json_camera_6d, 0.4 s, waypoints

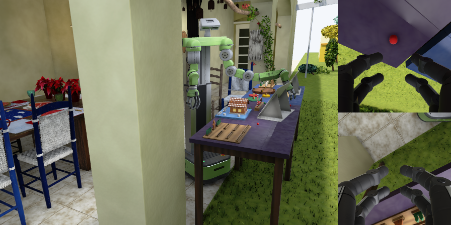R 192 -40 2023, 4 96 27, 85 -17 49, 16, tips 18 -16 146, 18 16 147, -18 16 147, -18 -16 146. L 1153 -141 2407, 42 87 27, -7 -26 96, 41, tips 18 31 147, 18 -26 147, -18 -25 147, -18 25 146. Base. Camera 1447, -4 -96 -27
{"right": {"position": [0.192, -0.040, 2.023], "rotation": [-0.518, -0.211, 0.829, 0.854, -0.173, 0.490], "gripper": 0.016, "thumb": [0.018, -0.016, 0.146], "index": [0.018, 0.016, 0.147], "middle": [-0.018, 0.016, 0.147], "ring": [-0.018, -0.016, 0.146]}, "left": {"position": [1.153, -0.141, 2.407], "rotation": [-0.906, 0.419, 0.051, -0.068, -0.263, 0.962], "gripper": 0.041, "thumb": [0.018, 0.031, 0.147], "index": [0.018, -0.026, 0.147], "middle": [-0.018, -0.025, 0.147], "ring": [-0.018, 0.025, 0.146]}, "base": [0.000, 0.000, 0.000]}

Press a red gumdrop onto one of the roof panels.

{"right": {"position": [0.192, -0.040, 2.023], "rotation": [-0.518, -0.212, 0.828, 0.854, -0.174, 0.490], "gripper": 0.016, "thumb": [0.018, -0.016, 0.146], "index": [0.018, 0.016, 0.147], "middle": [-0.018, 0.016, 0.147], "ring": [-0.018, -0.016, 0.146]}, "left": {"position": [1.165, -0.108, 2.410], "rotation": [-0.889, 0.449, 0.088, -0.042, -0.272, 0.962], "gripper": 0.032, "thumb": [0.018, 0.024, 0.147], "index": [0.018, -0.023, 0.147], "middle": [-0.018, -0.023, 0.147], "ring": [-0.018, 0.023, 0.146]}, "base": [0.000, 0.000, 0.000]}
